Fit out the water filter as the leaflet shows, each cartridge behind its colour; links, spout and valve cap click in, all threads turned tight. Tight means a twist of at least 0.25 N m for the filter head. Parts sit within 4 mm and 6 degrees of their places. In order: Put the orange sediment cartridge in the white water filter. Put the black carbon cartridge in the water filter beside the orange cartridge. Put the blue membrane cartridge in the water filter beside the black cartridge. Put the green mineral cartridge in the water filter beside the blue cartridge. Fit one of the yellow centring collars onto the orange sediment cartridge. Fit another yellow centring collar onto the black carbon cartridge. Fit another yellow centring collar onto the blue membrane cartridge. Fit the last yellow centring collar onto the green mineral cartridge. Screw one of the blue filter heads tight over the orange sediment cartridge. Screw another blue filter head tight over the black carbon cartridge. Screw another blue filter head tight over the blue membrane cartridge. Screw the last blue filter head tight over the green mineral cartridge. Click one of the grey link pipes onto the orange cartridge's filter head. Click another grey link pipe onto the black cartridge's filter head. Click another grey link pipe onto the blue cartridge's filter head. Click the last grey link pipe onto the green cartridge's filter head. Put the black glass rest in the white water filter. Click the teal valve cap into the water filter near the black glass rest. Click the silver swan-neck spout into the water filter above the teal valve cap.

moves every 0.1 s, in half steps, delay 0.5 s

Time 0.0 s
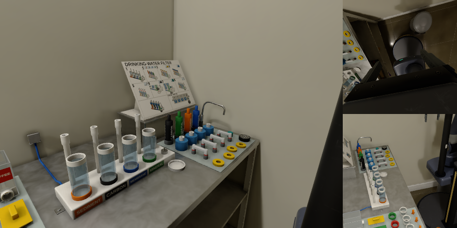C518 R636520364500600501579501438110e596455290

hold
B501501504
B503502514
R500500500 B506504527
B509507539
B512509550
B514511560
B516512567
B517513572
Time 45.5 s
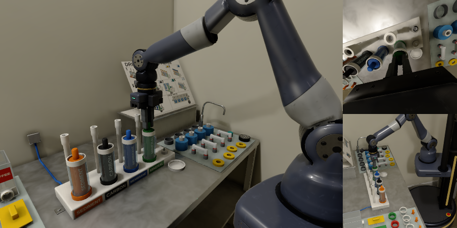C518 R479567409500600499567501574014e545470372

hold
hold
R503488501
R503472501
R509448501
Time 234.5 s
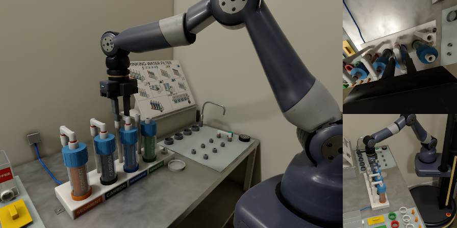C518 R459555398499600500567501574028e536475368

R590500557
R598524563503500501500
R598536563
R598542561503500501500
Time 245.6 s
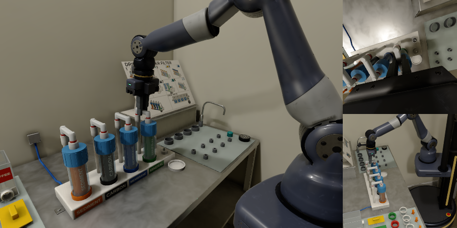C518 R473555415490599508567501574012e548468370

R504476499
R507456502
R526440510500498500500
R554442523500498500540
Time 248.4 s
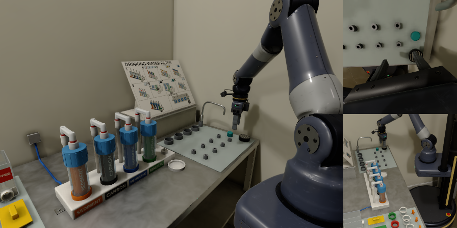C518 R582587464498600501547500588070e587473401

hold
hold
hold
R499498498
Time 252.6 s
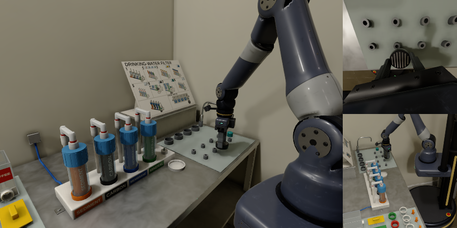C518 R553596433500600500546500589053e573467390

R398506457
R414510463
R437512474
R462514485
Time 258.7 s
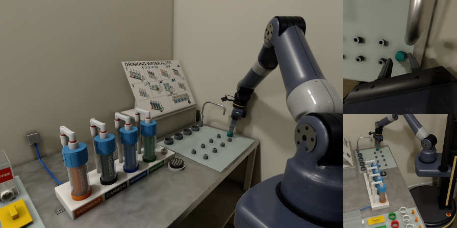C518 R579599482481598506534500594043e590485414

hold
R500498500503500501460
R500498500503500501460
R501498497500500500462
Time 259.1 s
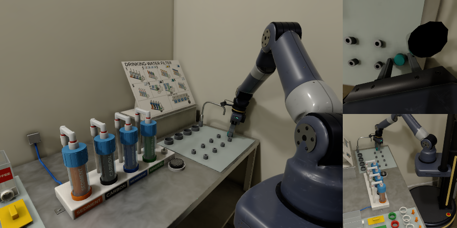C518 R579605482481598506534501594043e590489417

hold
hold
hold
hold
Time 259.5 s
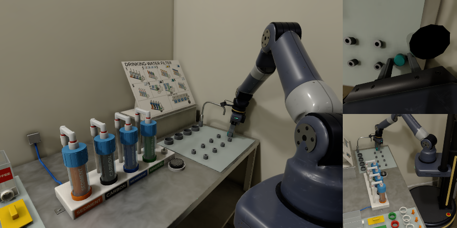C518 R579605482481598507534500594038e590489417

hold
hold
hold
R499498498
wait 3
R499478498
R499454498
R494426494500496500500
R483406487500492500500
R461402471499484498500
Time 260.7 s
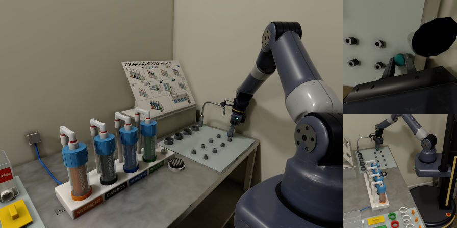C518 R579605482481598507534500594028e590488417

R439412455499474496500
R420442442499468496500
R409472433499464498500
R403496428499460498500
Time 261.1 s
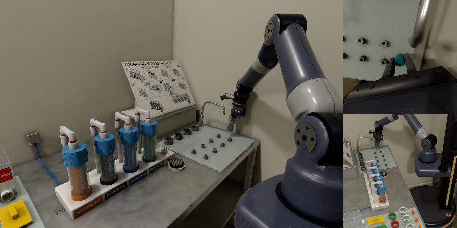C518 R578593481481598507532500595028e590483413

R403506428500458500500
R404510430498458501500
R403512428498458501500
R403514428498456501500
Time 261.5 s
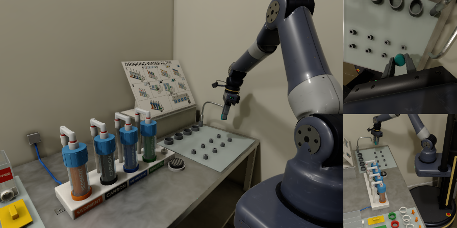C518 R563577471482598503513499599028e584473401

R401512429498456501500
R401512429499458503500
R403512428499460503500
R404514430499462503500
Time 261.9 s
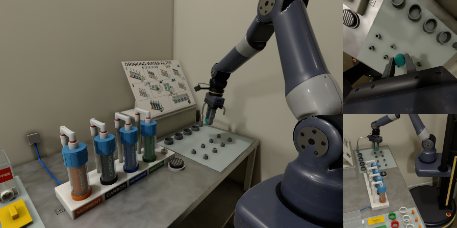C518 R541579455483599497481500598028e574469394

R404514432497466505500
R414516437497472505500
R426518446499476503500
R448520462499484503500
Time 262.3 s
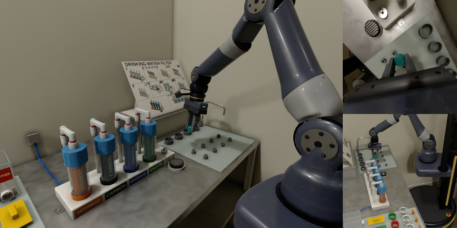C518 R517582437485598490446500584028e561470389

R472520478499492503500
R489510491
hold
R502498499
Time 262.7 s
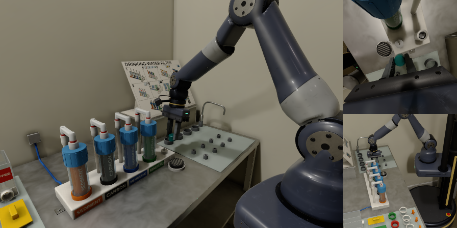C518 R499585425486598486430500572028e553473387

hold
hold
hold
hold
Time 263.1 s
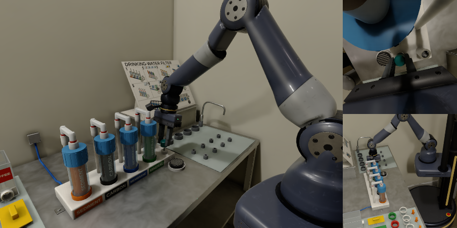C518 R493589420486598485426500567028e547475386

R504498501
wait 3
R502510499
R502522499
R502530499
R502530499
R502528499
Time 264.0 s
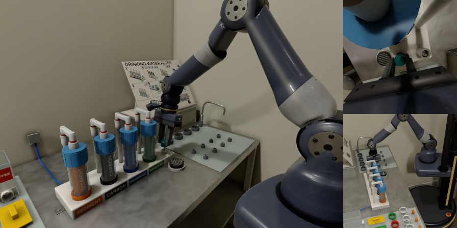C518 R493589421486598485426500567028e548475386

R502530499
R502532499
hold
hold
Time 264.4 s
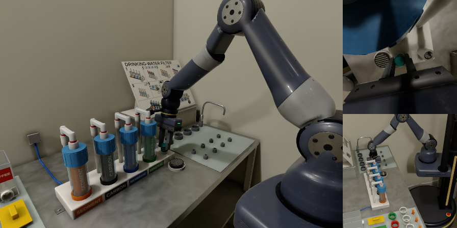C518 R493594421486598485426500567028e545478388

R502520499
R502508499
R502500499
R502496499
R502494499
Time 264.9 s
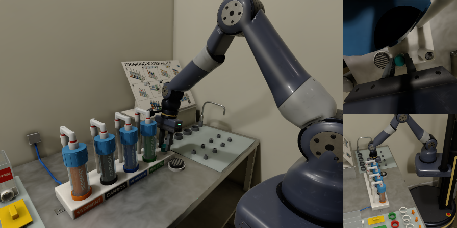C518 R493594421485598485426499567028e545478388

hold
hold
R502498499500500500500
hold
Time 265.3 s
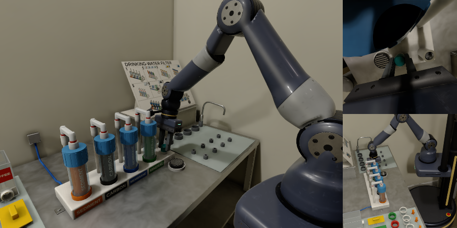C518 R493594421486598485426500567028e546478388

hold
hold
R502498499500500500512
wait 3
R502492499
R502472499
R511452509500504500500
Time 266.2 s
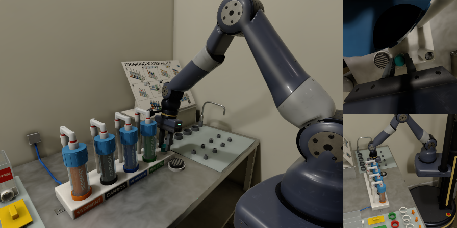C518 R493594421486598485426499567029e546477388

R533440531501514497500
R558438557501526497490
R575446575503538497500
R582456585503548495500
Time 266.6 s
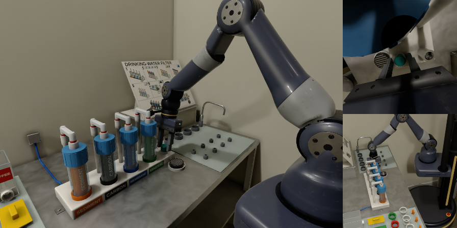C518 R493593420486598485426500567040e546477388

R582462591503554495500
R581466596503556497500
R578468597504560499500
R574468600502562499500
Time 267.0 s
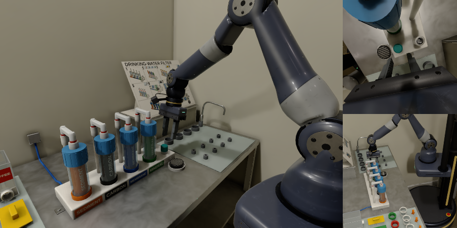C518 R500582427485598487434500575040e553472386

R570468606502564499500
R564468606503562501500
R558466607503560503500
R555468612504558505500
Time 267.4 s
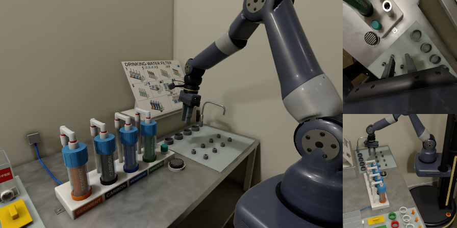C518 R518573447484599495468500595030e564470389

R552470614504554505500
R549472612502550506500
R544478603502542506500
R535488588504532505500
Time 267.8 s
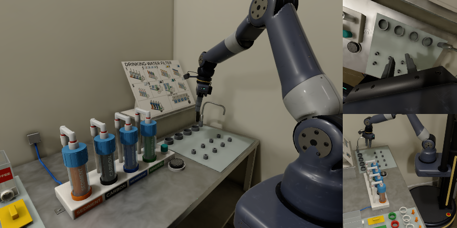C518 R533566470483599504516499599030e570472397

R524498560503520503500
R516504535501510502500
hold
R501500502
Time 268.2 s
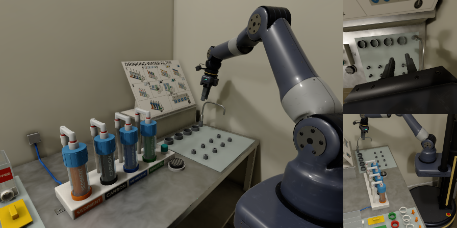C518 R545559496483598512555500584030e574482409

hold
hold
hold
hold
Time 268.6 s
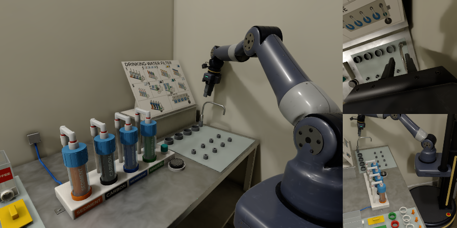C518 R550558510483597515568501573030e576492419

R499498496
hold
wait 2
R498516501
R495534504
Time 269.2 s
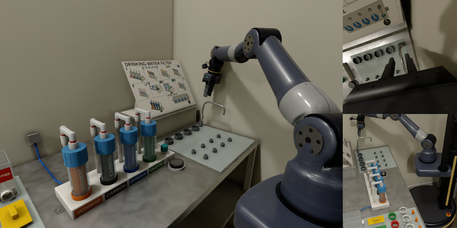C518 R550558511483597515568501573030e576493419

R492548507
R490554509
R490558509502498499500
R492554507
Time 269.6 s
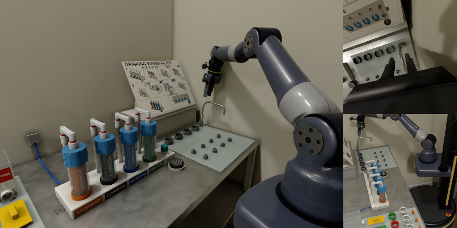C518 R550559511483597516568501573030e576493419

R496540506
R497528503
R498514501
hold
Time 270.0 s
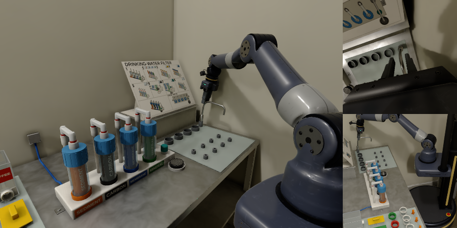C518 R548570513483597515568501573030e575497422

hold
R502498499500500500470
hold
hold
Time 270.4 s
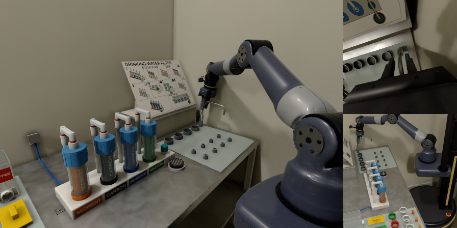C518 R547579514483597516568500574030e574501424

R501496497
hold
hold
hold
hold
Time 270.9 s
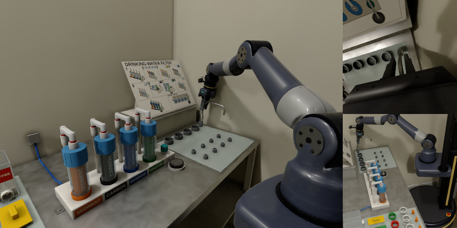C518 R547579514483597516568500574020e574502424

R503482497
R503462495
R501436491
R493426483
R473420462
R452426438497500499500
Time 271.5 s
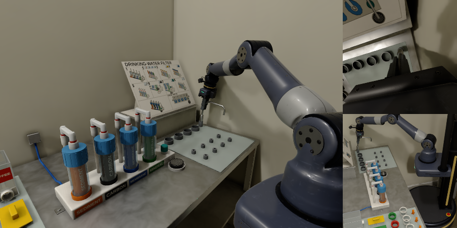C518 R547579514483597516568500574009e574502424

R436446420497500497500
R429470410497500497500
R425488405497500497500
R424496403497498497500
